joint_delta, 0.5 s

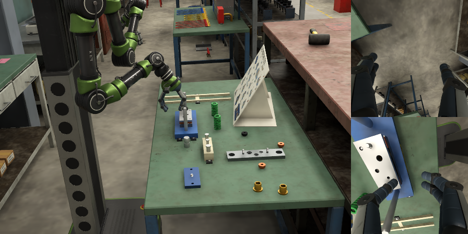R joints -44 -12 120 -31 -82 -131, 364 -24 81, 0 0 -100, -99 13 0, 49, tips 0 -34 146, 12 33 147, -12 33 147. L joints 74 8 129 -50 -113 -126, 99 618 255, -6 15 -99, -91 39 12, 126, tips 0 75 145, 12 -74 147, -12 -74 147. Torso joints 714. Base. Camera 462 -1755 822, -5 91 -41, 100 2 -6

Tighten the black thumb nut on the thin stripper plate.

R509575430506498490501t500499499i500500500m500500500 L499500501499499500500 B500500500
